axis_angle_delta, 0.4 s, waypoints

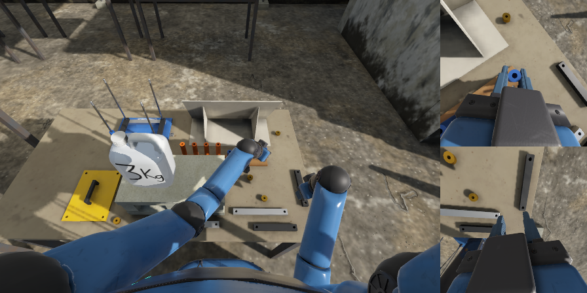R 389 -312 139, 23 -7 -97, 27 -95 14, 40. L 614 -201 79, 46 -47 -75, -71 -70 0, 25. Base. Head 0 54. Camera 103 0 830, 58 0 -81, 0 -100 0

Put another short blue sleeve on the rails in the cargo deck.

right position: 0.0 0.0 0.0
left position: 4.6 0.9 14.3; rotation: -0.98 -0.11 0.14 0.5; gripper: 0.0
base: 0.0 0.0 0.0
